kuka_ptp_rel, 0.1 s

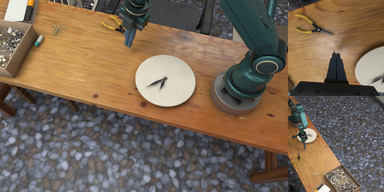R joints 7 43 78 3 50 -84, 382 -81 768, 18 2 -98, -95 27 -17, 0. Camera 229 371 1293, 8 -45 -89, -97 -25 4

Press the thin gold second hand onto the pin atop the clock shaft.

PTP_REL {A1 2.48, A2 0.02, A3 0.12, A4 4.57, A5 0.96, A6 -2.61}
GRIP(0.0)
